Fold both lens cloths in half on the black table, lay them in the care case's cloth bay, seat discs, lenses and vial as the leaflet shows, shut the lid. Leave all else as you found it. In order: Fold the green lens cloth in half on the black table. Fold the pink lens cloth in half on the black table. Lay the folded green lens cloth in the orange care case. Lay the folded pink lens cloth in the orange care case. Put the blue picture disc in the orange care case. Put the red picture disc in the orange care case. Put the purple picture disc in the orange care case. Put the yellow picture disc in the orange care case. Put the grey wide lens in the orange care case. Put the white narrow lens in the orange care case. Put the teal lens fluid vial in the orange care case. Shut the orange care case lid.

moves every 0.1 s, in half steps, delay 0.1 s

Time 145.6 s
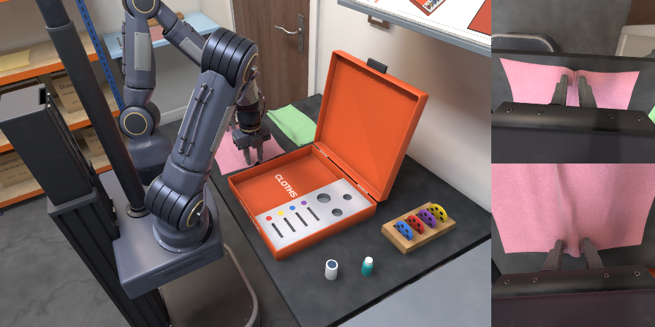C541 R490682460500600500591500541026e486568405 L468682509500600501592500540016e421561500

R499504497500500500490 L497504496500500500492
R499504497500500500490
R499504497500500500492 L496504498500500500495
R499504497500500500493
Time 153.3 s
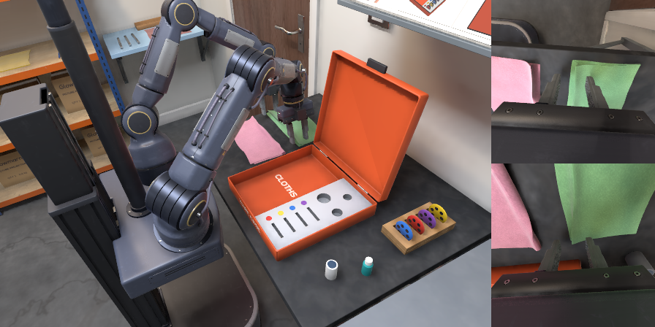C541 R529678477510597478592500540040e495585426 L506678526504599490591500541040e445574508

L499512497
R498502499 L498502499
hold
hold
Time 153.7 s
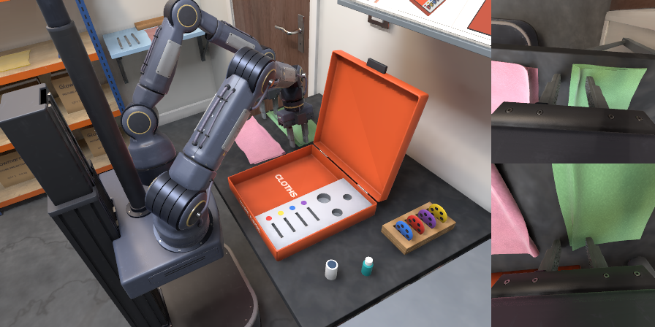C541 R529681477510597478592499540040e495587427 L506681526504599491591500541040e446575508

R499502497500500500460 L498502499500500500460
hold
hold
R496502498499500502500
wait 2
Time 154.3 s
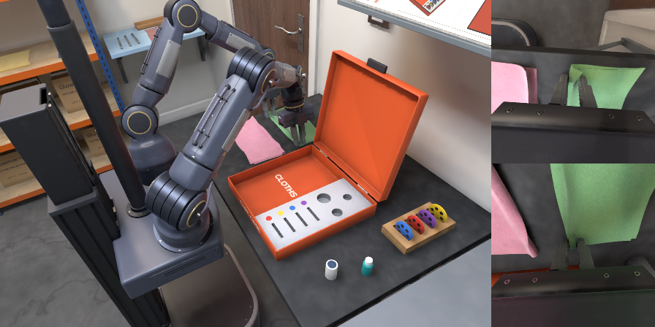C541 R529681478510597478592499540003e495587427 L507681526505599491591499541004e446575508

R497502496
hold
R499490497 L498490499
R501472498 L500472500
R502446501e500488487 L504446500
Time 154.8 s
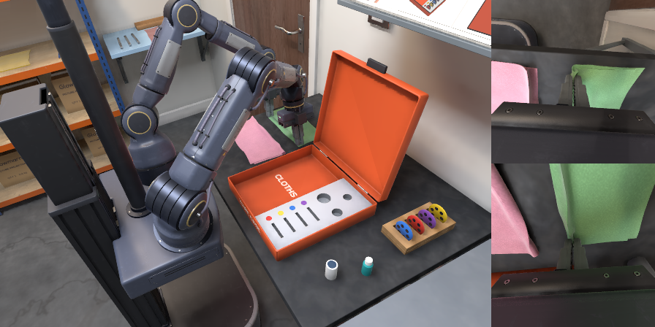C541 R529680477510597478592500540003e495586426 L506680526504599490591500541002e445574507

R504428502 L505426498
R502422496502496501500 L495420491502496501500
R493422492505488503500 L478422481504490502500
R483430485508482506500 L457430466505482504500
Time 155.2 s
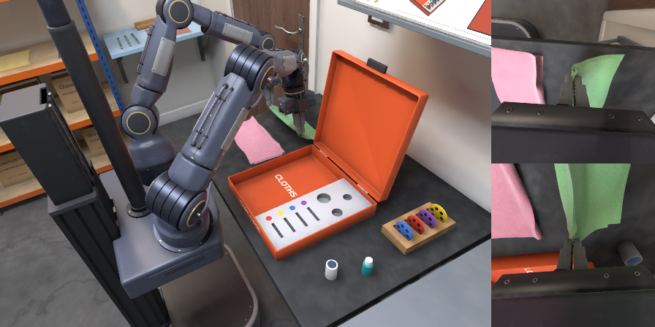C541 R530665478510597479591500542003e493580421 L506665525504600492590500543002e438568504

R470440479512476508500 L437440452506474505500
R464448474514472509500 L426448442506470505500
R459452474513470511500 L422452440506470505500
R464456474511468510500 L424454437505470507500
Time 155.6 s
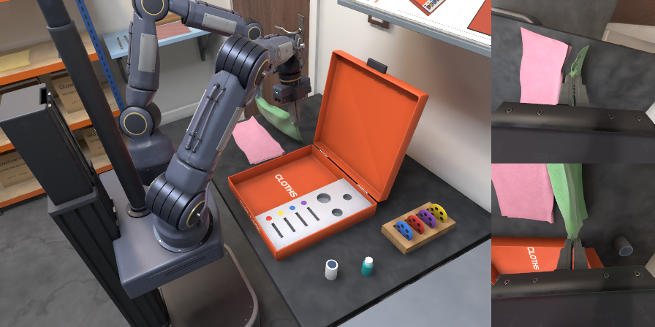C541 R524654474508599488583500556003e491573411 L495654517503600496582500557002e425561499

R469462476510466507500 L432460434505468507500
R478468481510466507500 L447468430503464508500
R488478483507464503500 L463478429499462506500
R498486486506462501500 L479488428497462505500
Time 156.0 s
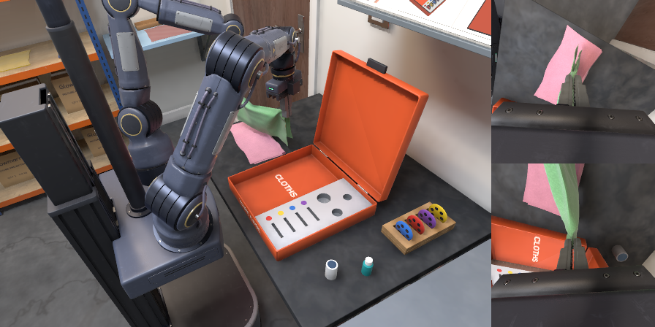C541 R518645469503600498564499577003e489567398 L480645501498600500563501577002e407557495

R503494490503464499500 L489494430496464505500
R508496493503464499500 L495496431494462504500
R510498494503462499500 L498498430495462502500
R510498494502462496500e512504484 L498500430495464502500
